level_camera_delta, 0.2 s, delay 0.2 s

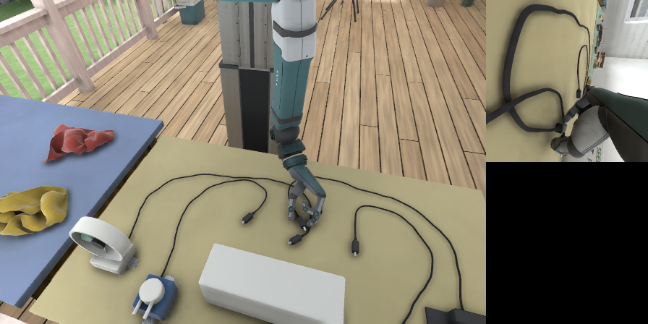R 125 632 400, -35 64 -68, 90 4 -43, 20, tips 15 22 125, 15 70 125, 6 43 74. Camera 646, -3 72 70, 100 5 0

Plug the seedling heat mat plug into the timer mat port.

R500501500500500500491t500506500i500496500m500500500
